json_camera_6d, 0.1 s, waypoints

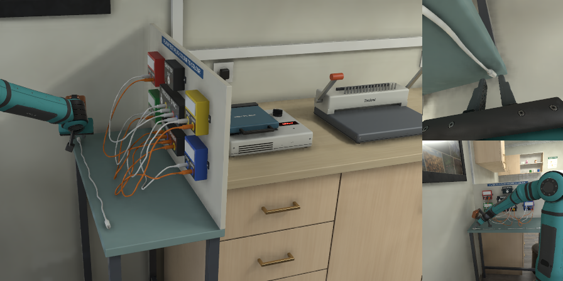R -468 -19 1931, -15 28 95, -98 5 -17, 24. Base. Camera 797, 3 -92 -40
{"arm": {"position": [-0.468, -0.019, 1.931], "rotation": [0.090, 0.958, -0.272, -0.985, 0.045, -0.167], "gripper": 0.024}, "base": [0.000, 0.000, 0.000]}

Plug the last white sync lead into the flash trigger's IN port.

{"arm": {"position": [-0.470, -0.009, 1.939], "rotation": [0.089, 0.959, -0.269, -0.985, 0.045, -0.166], "gripper": 0.024}, "base": [0.000, 0.000, 0.000]}
